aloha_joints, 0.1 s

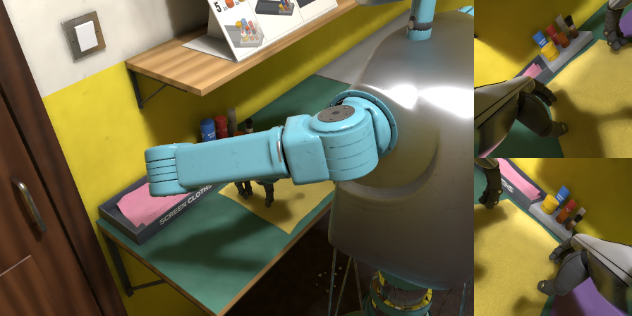R joints 57 38 -94 128 11 -88 96, 369 -98 30, 1 6 -100, 100 -2 1, 50, tips 15 14 125, 21 79 125, 4 79 125. L joints 81 31 -119 128 19 -81 116, 372 94 30, 0 -5 -100, -100 1 0, 50, tips 15 -15 124, 21 -79 126, 4 -80 126. Torso joints 336. Base. Camera -217 738 813, 57 -57 -60, -75 -66 -9
[1.412, 0.538, -2.083, 2.226, 0.323, -1.422, 2.020, 0.52, 0.015, -0.015, 0.124, 0.021, -0.079, 0.126, 0.004, -0.080, 0.126, 0.994, 0.655, -1.649, 2.241, 0.186, -1.536, 1.681, 0.52, 0.015, 0.014, 0.125, 0.021, 0.079, 0.125, 0.004, 0.079, 0.125, 0.336, 0.000, 0.000, 0.000]

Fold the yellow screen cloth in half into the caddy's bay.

[1.410, 0.519, -2.104, 2.201, 0.312, -1.409, 2.039, 0.52, 0.015, -0.014, 0.124, 0.021, -0.079, 0.126, 0.004, -0.080, 0.126, 0.982, 0.662, -1.657, 2.223, 0.169, -1.511, 1.683, 0.52, 0.016, 0.014, 0.125, 0.021, 0.079, 0.125, 0.004, 0.079, 0.125, 0.336, 0.000, 0.000, 0.000]
